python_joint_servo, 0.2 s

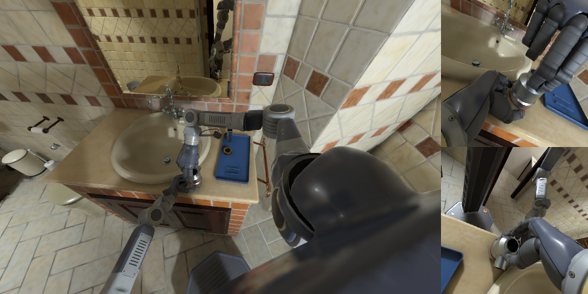R joints 38 79 -98 70 119 -84 -101, 456 -148 113, 0 1 -100, -63 78 0, 44, tips 15 17 124, 23 76 125, 7 77 125, -10 40 66, -22 39 60. L joints 28 18 -72 76 58 -21 25, 459 -136 28, -11 -86 -50, -99 13 0, 33, tips 15 -13 124, 15 -77 125, 7 -45 63, -10 -43 56, -22 -42 51. Torso joints 709. Base. Head -35 48. Camera 99 -46 670, 55 -38 -75, -57 -82 0
right.servo_j([0.665, 1.377, -1.706, 1.228, 2.079, -1.464, -1.759])
right.gripper.move(0.044)
right.move_thumb(0.015, 0.017, 0.124)
right.move_index(0.023, 0.076, 0.125)
right.move_middle(0.007, 0.077, 0.125)
right.move_ring(-0.010, 0.040, 0.066)
right.move_little(-0.022, 0.039, 0.060)
left.servo_j([0.485, 0.307, -1.264, 1.327, 1.017, -0.367, 0.440])
left.gripper.move(0.033)
left.move_thumb(0.015, -0.013, 0.124)
left.move_index(0.015, -0.077, 0.125)
left.move_middle(0.007, -0.045, 0.063)
left.move_ring(-0.010, -0.043, 0.056)
left.move_little(-0.022, -0.042, 0.051)
torso.move(0.709)
base.move(0.000, 0.000, 0.000)
head.move(-0.604, 0.839)

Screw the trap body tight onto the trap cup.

right.servo_j([0.465, 1.415, -1.735, 1.071, 2.039, -1.715, -2.164])
right.gripper.move(0.045)
right.move_little(-0.021, 0.039, 0.060)
left.servo_j([0.487, 0.305, -1.261, 1.333, 1.007, -0.373, 0.448])
left.gripper.move(0.018)
left.move_thumb(0.019, -0.045, 0.117)
left.move_index(0.019, -0.046, 0.116)
left.move_ring(-0.010, -0.044, 0.056)
torso.move(0.708)
